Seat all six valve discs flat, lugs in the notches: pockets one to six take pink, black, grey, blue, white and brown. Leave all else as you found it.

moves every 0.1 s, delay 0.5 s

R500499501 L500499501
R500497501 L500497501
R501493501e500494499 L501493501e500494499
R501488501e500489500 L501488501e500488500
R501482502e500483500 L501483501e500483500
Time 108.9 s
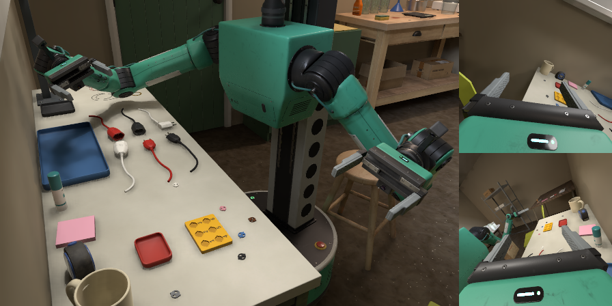C529 R414576468573507432434531432110e399612585 L558595376420507441441478578110e633652472

R500478502e500480499 L500478501e500480498
R500473501e500477498 L500473501e501477496
R501475501e500477498 L500474502e501477497
R501478501e500479499 L501478502e500479499
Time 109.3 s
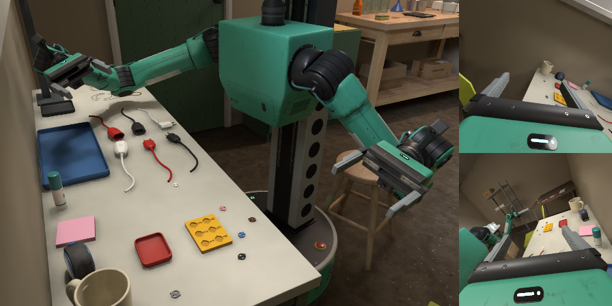C529 R414573467573507432434532432110e399609585 L558592376420507441441478578110e633650472

R500479501e500481499 L501479501e500480499
R500479501e500480499 L500478501e500480498
R501480501e500481500 L500479501e500480499
R501480502e500481500 L501479501e500480500
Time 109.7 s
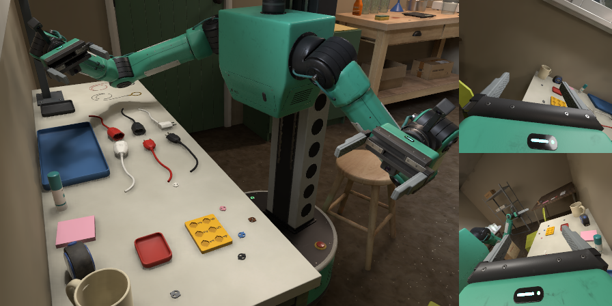C529 R414563468573507432434532432110e399599584 L558582376420507441441478578110e634640471

R500479502e500480499 L501479501e500480499
R500479501e500480499 L500480501e500480500
R500480501e500480499 L500480501e500480500
R501480501e500481499 L501479501e500480500
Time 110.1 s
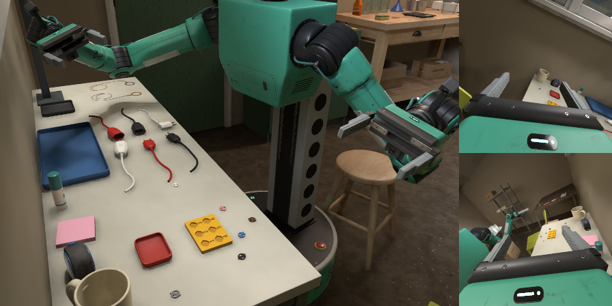C529 R414554467573507432434532432110e399590584 L558573376420507441441478578110e634631471

R501480502e500481499 L501480502e499480500
R500479502e500480499 L500479502e499480500
R500478501e500479499 L500478501e500479499
R500478501e500479499 L500478501e500479499
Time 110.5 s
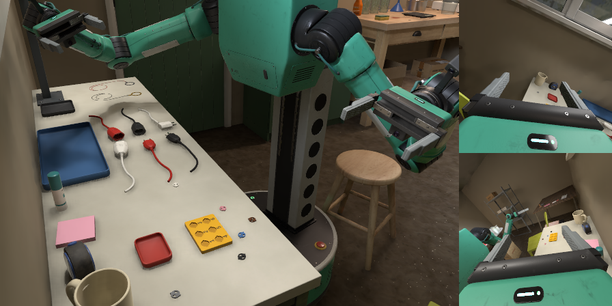C529 R413545467573507432434531432110e399581584 L558564376420507441441478578110e634622471

R501480501e500480499 L501479501e500480500
R501483502e501482500 L501482501e499481502
R501488502e501486500 L500488501e498485504
R500493502 L500494502
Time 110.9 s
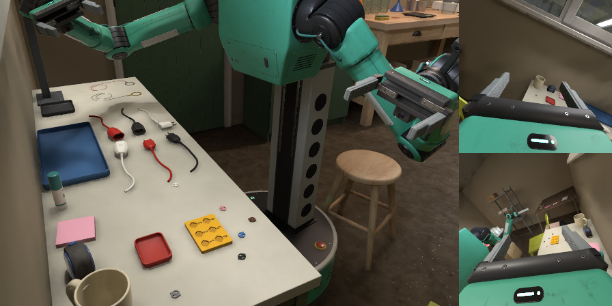C529 R413536468573507432434532432110e399572584 L558555376420507441441478578110e634613471

R500498501
hold
hold
hold
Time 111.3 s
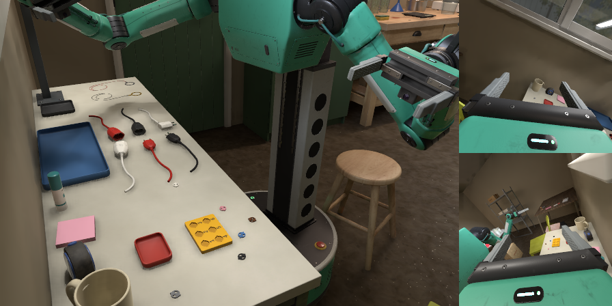C529 R414529468573507432434531432110e399565585 L558548376420507441441478578110e633605472

L490499501502499499491
L477500501504499497483
L465503503507498494500
L457506505510496492491
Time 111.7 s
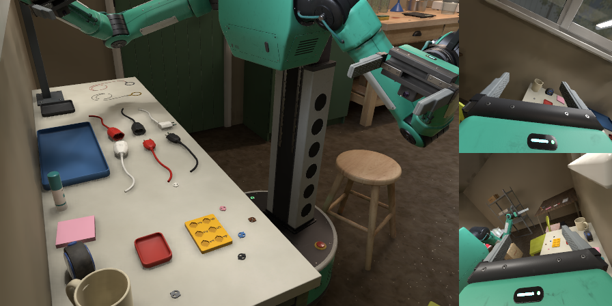C529 R413529467573507432434532432110e399564585 L558548376420507441441478578110e633605472

L454510509512495490500
L455515512514494489492
L457519515515493489500
L459523518516493488491
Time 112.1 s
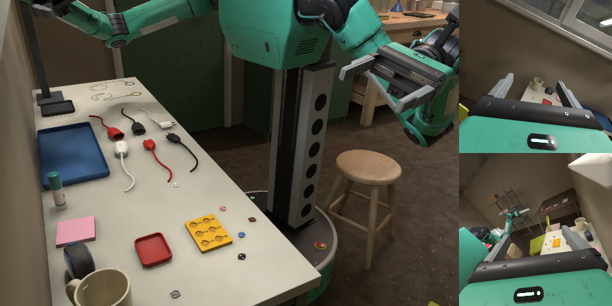C529 R414529467573507432434532432110e399564585 L549549377421515440438476575093e634601466

L462526521516493487500
L466529521516492487491
L472529520514492489500
L478528519512493490500
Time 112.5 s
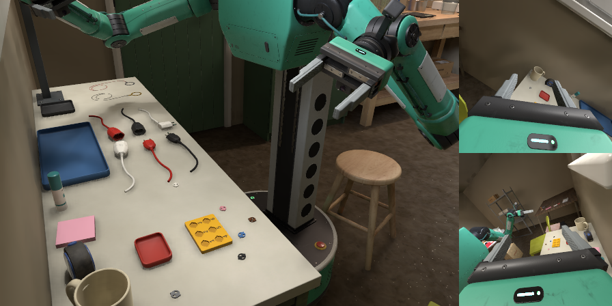C529 R414529467573507432434532432110e399564585 L528556381431539439428473564076e632592445

L481530519512493490492
L481535521512493489500
L479540523512493489491e450525487
L480543524512493490500e455518490
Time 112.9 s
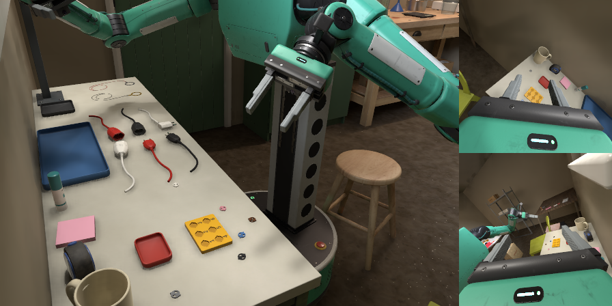C529 R413529467573507432434532432110e399564585 L513568389448564443416475548058e624575421

L484544525511493490492e465506489
L488545524509494491500e471504492
L491546522508494492491e476505495
L493547521508494492500e480507498
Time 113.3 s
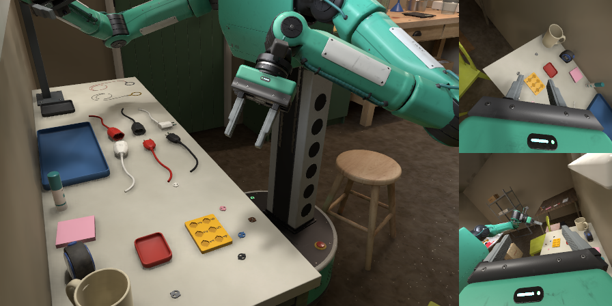C529 R414529467573507432434532432110e399564585 L504584398466580450408482533041e607576412

L495546520507495493500e483514504
L497544518505496495500
L499539516504497496500
L500529512503498497500
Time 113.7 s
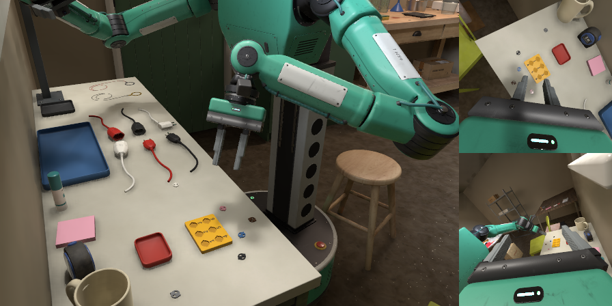C529 R413529468573507432434532432110e399564585 L497607408485591461402493520024e594578408

L501519507
L501508504
L501501501
hold
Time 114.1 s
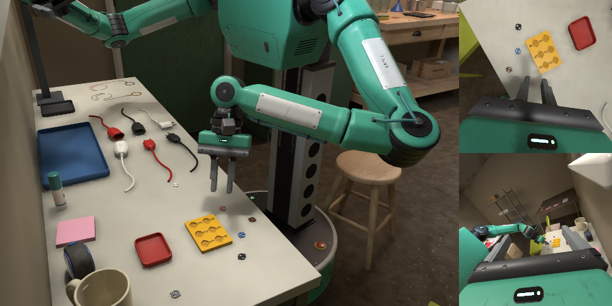C529 R413529468573507432434532432110e399564585 L496624415494594467401499514024e589585411

hold
hold
hold
hold
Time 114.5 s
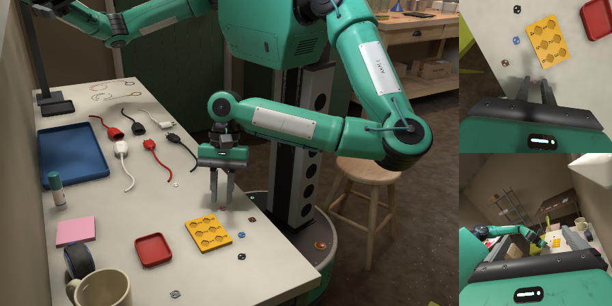C529 R413529468573507432434531432110e399564585 L496629416495594468401500514024e589588413

L501498501
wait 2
L502504500
L503509499
L502510499
L500508500
L500505501
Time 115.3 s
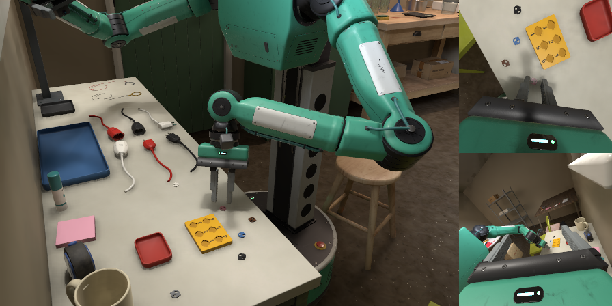C529 R413529468573507432434532432110e399564585 L496629416495595468401500514024e589588413

L500503501
hold
hold
hold
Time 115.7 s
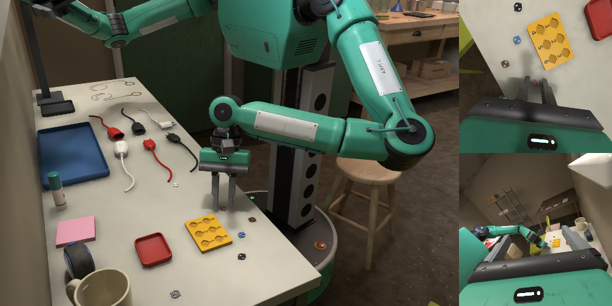C529 R413529468573507432434532432110e399564585 L496633416496595468401500514024e590588413

hold
hold
L501500500
L501501500
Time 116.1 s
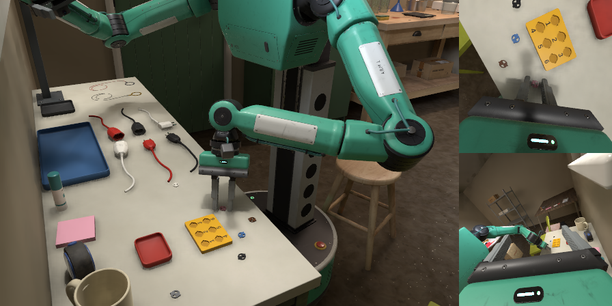C529 R413529468573507432434531432110e399564585 L496634416495594468401500514024e590589414

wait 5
L501501500500500500490
hold
hold
L501501500500500500497
hold
hold
L499492497
L498483491
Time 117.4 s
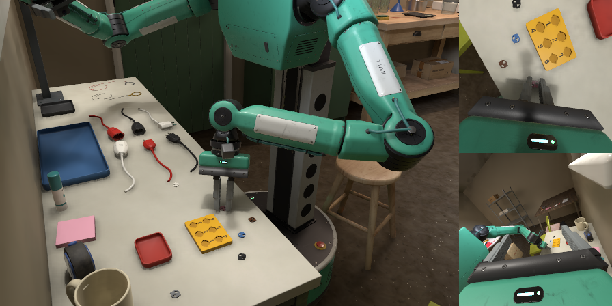C529 R413529468573507432434532432110e399564585 L496634416495595468401500514015e590588414

L494478478500501500500
L491479467
L489485459500502500500
L488493456
L489501458500501500500
L490507464499501500500
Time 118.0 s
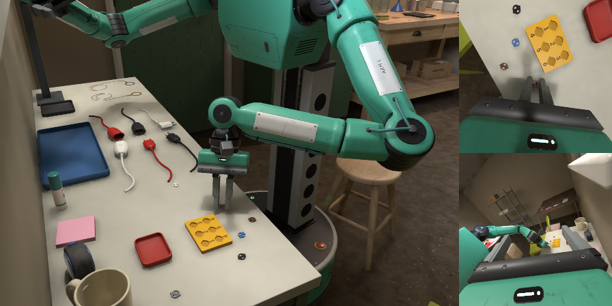C529 R413529468573507432434532432110e399564585 L495629411495595468401500514015e589586411

L493510475499501501500
L497510487
L499506496
L500502500
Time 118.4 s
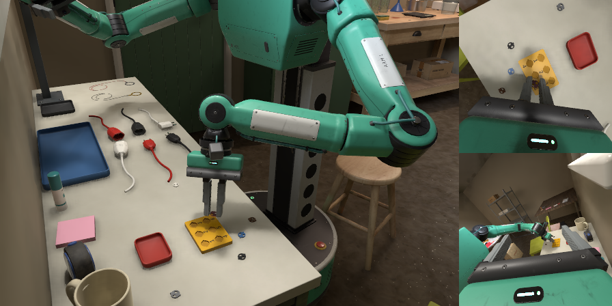C529 R413529467573507432434532432110e399564585 L490625392495595469401500516015e586582408

hold
L500499501500501500500
hold
L501499501
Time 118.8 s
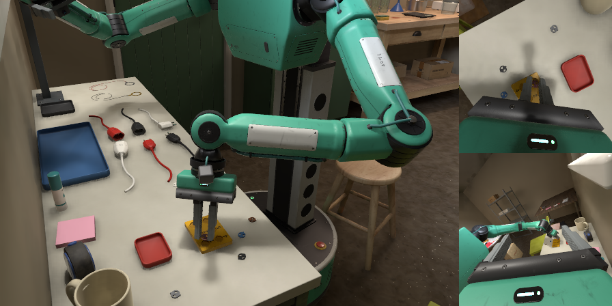C529 R413529467573507432434532432110e399564585 L488629384494595468401500517015e584582408

hold
hold
hold
L501501501500499500500
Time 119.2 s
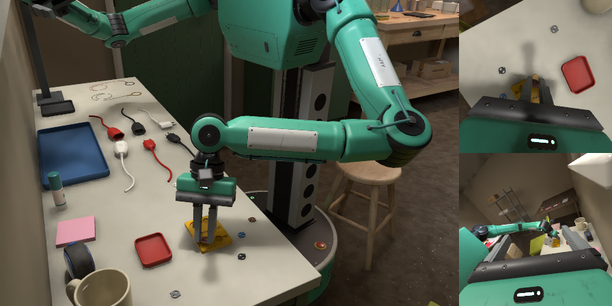C529 R413529468573507432434532432110e399564585 L487630384494595468402500518015e584582408

L501503501
L501503501500499500500
L501502501
L501501501
L500502501
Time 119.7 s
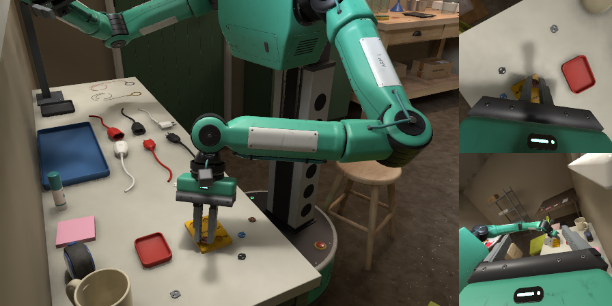C529 R413529468573507432434532432110e399564585 L488630384494595468402500518015e584582408

hold
hold
hold
hold
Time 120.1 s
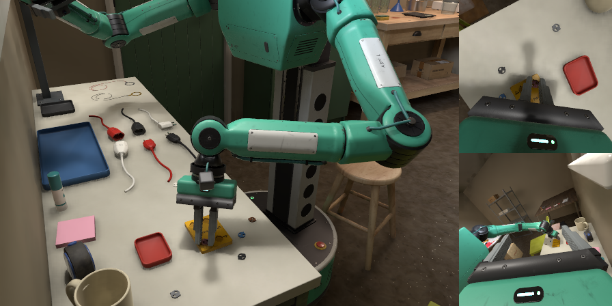C529 R413529468573507432434532432110e399564585 L488631384494595468401500517015e584583409

hold
L501500500500500500503
hold
hold
L501500501
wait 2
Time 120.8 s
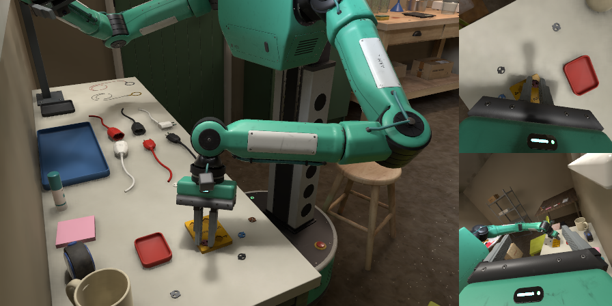C529 R413529468573507432434532432110e399564585 L488632384494595468401500517018e584583409

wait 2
L503494500500505500500
L505488499500512500506
L509485496499519500500
L514486495500524500500
L518490494500526500500
L519494493500527501500
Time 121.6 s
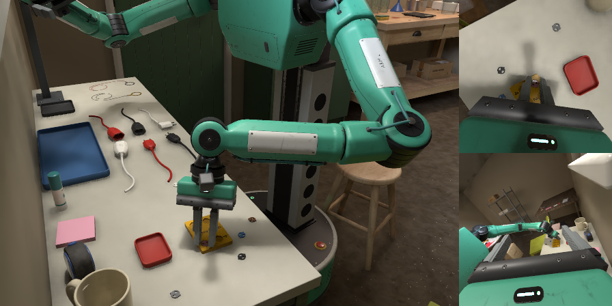C529 R413529468573507432434532432110e399564585 L488632384494595468402500518018e585582408

L519498494500527501500
L518501494500527500500
L517506495500526500500
L515509496500524500500
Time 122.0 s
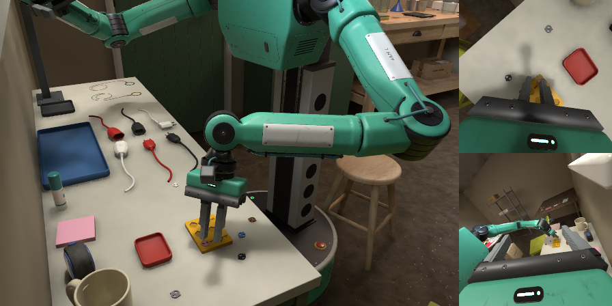C529 R414529468573507432434532432110e399564585 L493626382485595471412500547019e596573406

L511509498500519500500
L506509499500513500500
L503505500500506500500
hold
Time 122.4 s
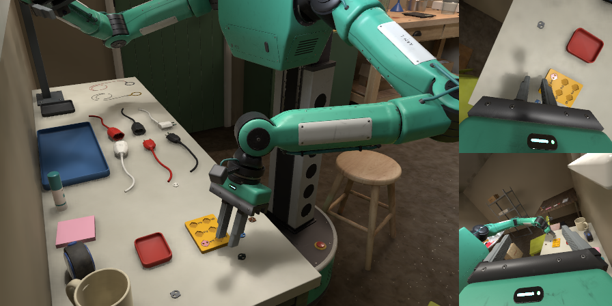C529 R414529468573507432434532432110e399564585 L501626379474594479438500578024e608564406

hold
hold
hold
hold
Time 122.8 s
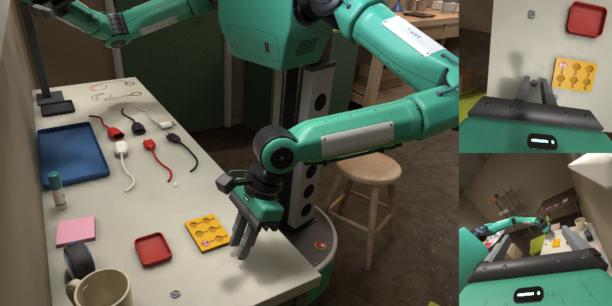C529 R414529467573507432434532432110e399564585 L505631378470595486460500591024e611561406

hold
L499499502
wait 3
L500502501
L500505501
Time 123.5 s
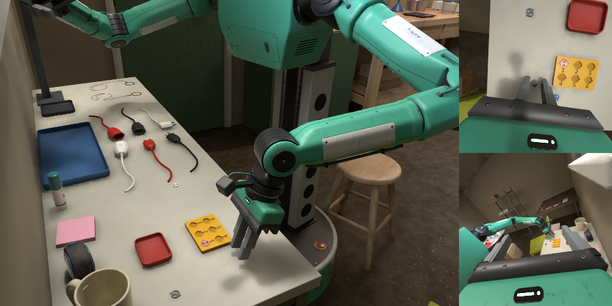C529 R414529467573507432434532432110e399564585 L505631378470595487460500591024e610561406

L500506502
L500505501
L501503501
L501502501
hold
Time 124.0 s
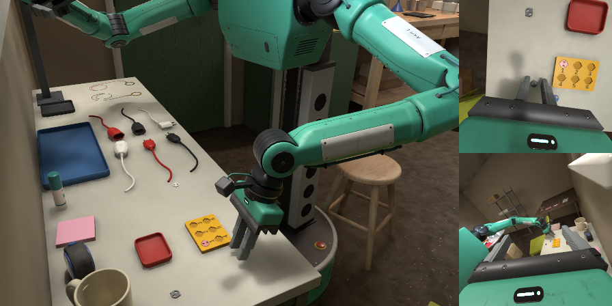C529 R414529467573507432434532432110e399564585 L504633378470594487460500592024e610562406

hold
hold
hold
hold
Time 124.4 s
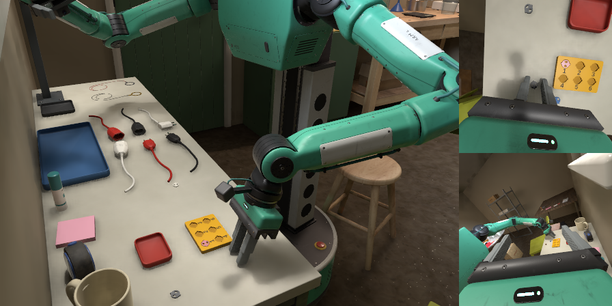C529 R414529468573507432434532432110e399564585 L504634378470594486460500591024e610563407

L500501501500500500490
hold
hold
L501501501500500500497
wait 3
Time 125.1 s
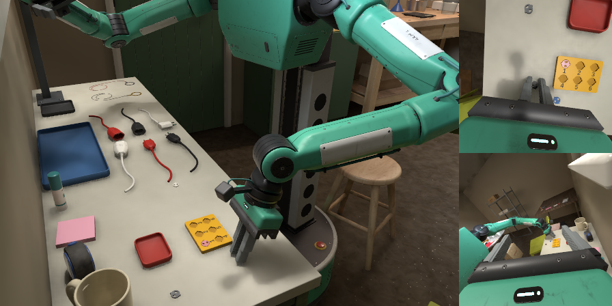C529 R414529468573507432434532432110e399564585 L504634378470594486460500591015e610563407

hold
L498493502500495500500
L496485504500488500500
L491480506500480500500
L487480509500475500500
L483484511500472500500
L482489512499471499500
L482494512499472499500
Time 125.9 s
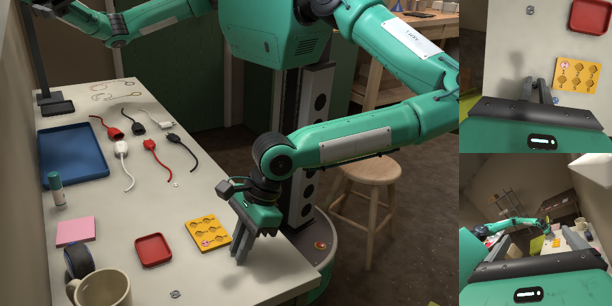C529 R414529467573507432434532432110e399564585 L503631378471594484452500588015e609563406

L483497512500472500500
L484500512500471500500
L484502513499471500500
L485506512499472500500
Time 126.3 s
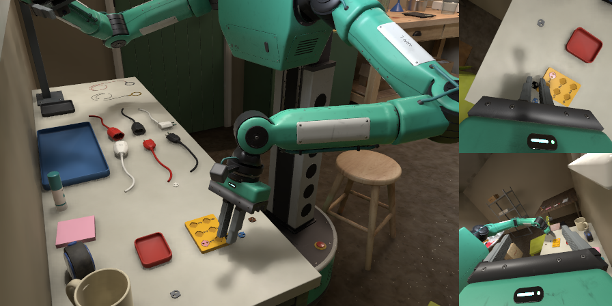C529 R414529467573507432434532432110e399564585 L496625383480594474421500561015e601570406

L487509510500474500500e468517506
L491510508500480500500e476507502
L496509505500487500500e485499498
L499505503500494500500e493498498
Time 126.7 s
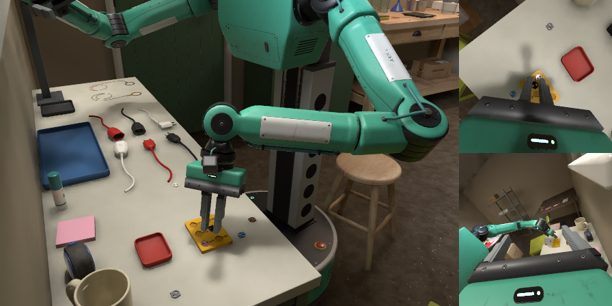C529 R414529467573507432434532432110e399564585 L489625388493594468402500521015e586581408

hold
L501499501500500500500
hold
hold
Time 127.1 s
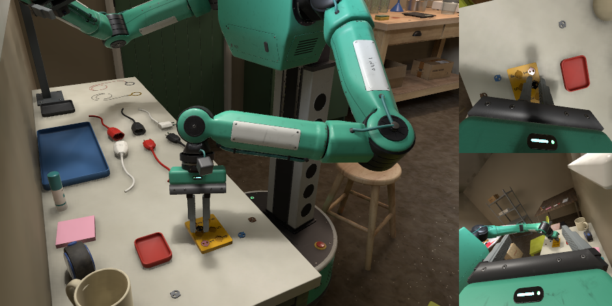C529 R413529468573507432434532432110e399564585 L485629391503594467400500490015e576585409

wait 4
L501499500
hold
L501499500
hold
hold
L500501500
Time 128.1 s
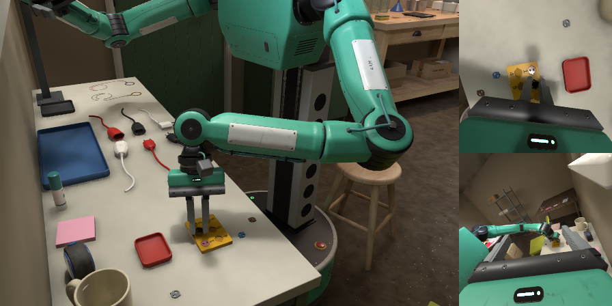C529 R413529468573507432434532432110e399564585 L485630391504594467401500489015e576584409

L500504500
L500504501
L501503501
hold
hold
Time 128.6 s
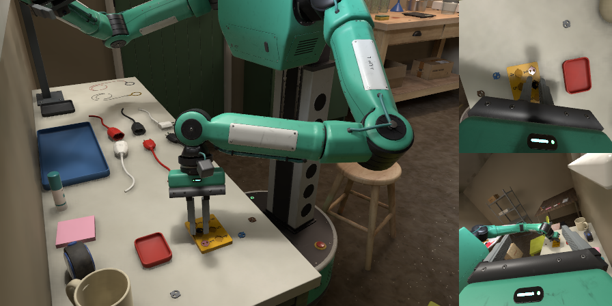C529 R413529468573507432434532432110e399564585 L485631391504594467401500489015e576584409

hold
hold
hold
L501500500500500500503
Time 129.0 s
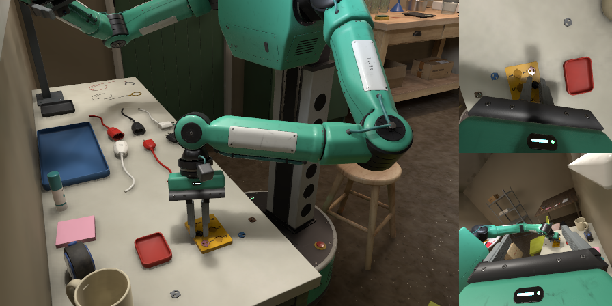C529 R413529468573507432434532432110e399564585 L485632391504594467401500489015e576585409

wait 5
L499493497500506500500
L498487492500513500506
L495484484499520500500
L493486477499526500500
L492489472500528500500
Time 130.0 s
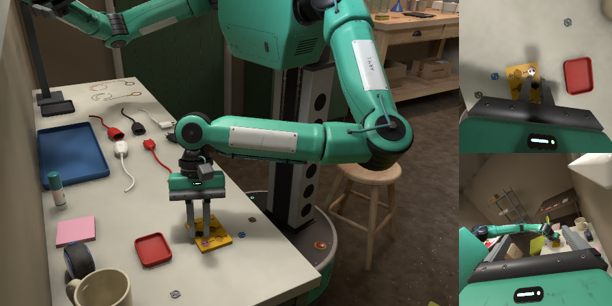C529 R413529468573507432434532432110e399564585 L485632391503594467401500489018e576585409

L492492469500529501500
L491495469500529501500
L492498469500529501500
L492500470500529501500
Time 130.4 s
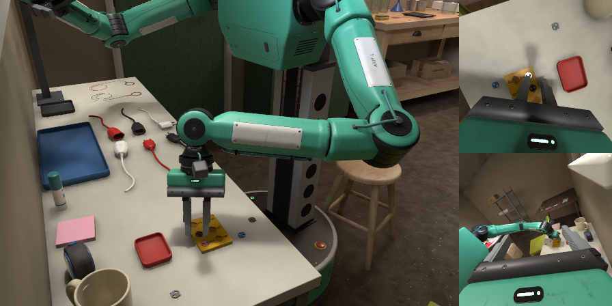C529 R413529468573507432434531432110e399564585 L482626384494594467402500518024e579579406

L493503471499529501500
L493507473499529501500
L494510477500527500500
L496511485500521500500
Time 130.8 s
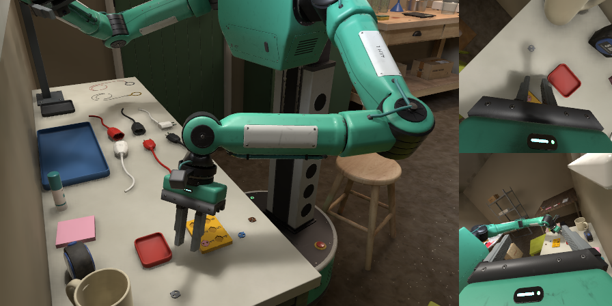C529 R414529468573507432434532432110e399564585 L479625372482594472416500554024e581573403

L497509493499514501500
L499505498499507501500
L501501500
hold
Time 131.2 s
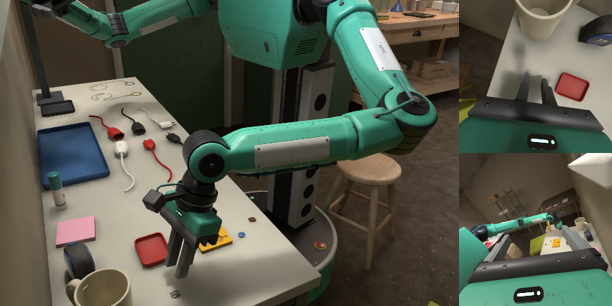C529 R414529467573507432434532432110e399564585 L476627359471594482447500585024e578571401

hold
hold
hold
hold
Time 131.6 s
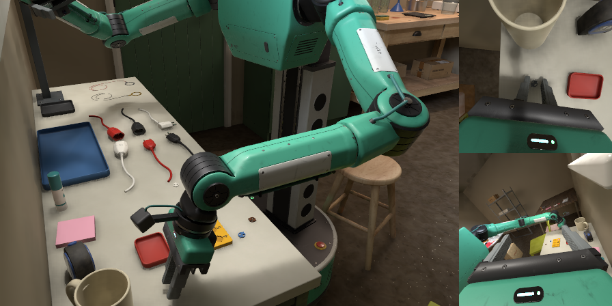C529 R414529467573507432434532432110e399564585 L474631355468594487463500593024e577572402

L500498502
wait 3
L500501501
L500504501
L501505501
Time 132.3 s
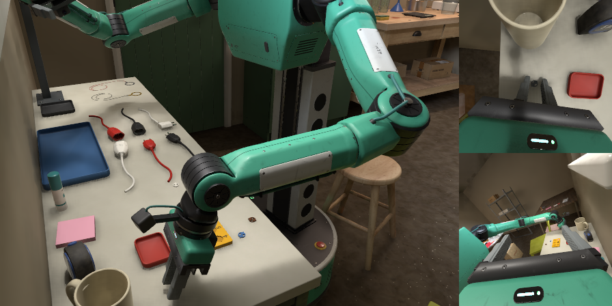C529 R413529467573507432434532432110e399564585 L474631356468594487463500593024e577572402

L501504501
L500503501
L500502501
hold
hold
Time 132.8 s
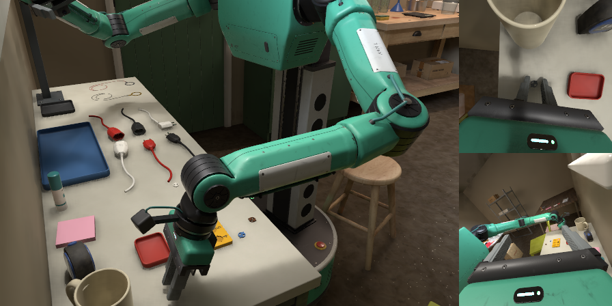C529 R413529467573507432434532432110e399564585 L474633355468594487463500593024e577572402

hold
hold
hold
L501500501500500499490
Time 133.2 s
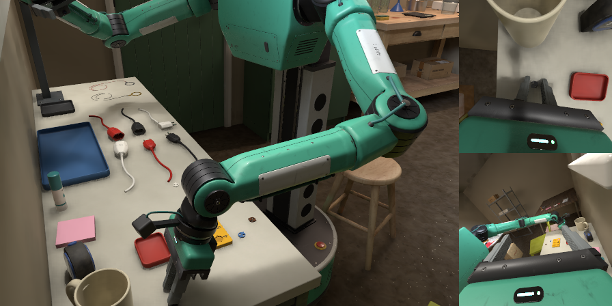C529 R413529468573507432434532432110e399564585 L474634356468594487463500593024e577573402

hold
L500500501500500500500
L500500501500500500497
hold
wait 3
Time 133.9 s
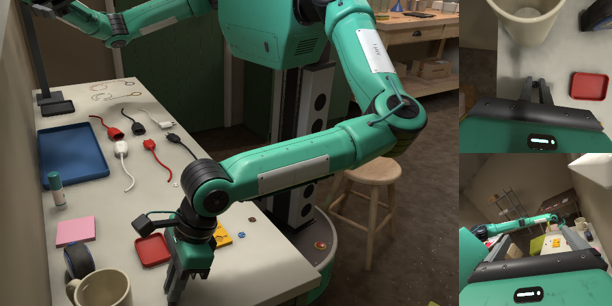C529 R414529468573507432434532432110e399564585 L474634356469594487463500593015e576573402

L501491506500504500500
L501483514500510500500
L502478526500516501500
L504479538500520501500
L505484547500523500500
L505490551500524500500
L505496552501524500500
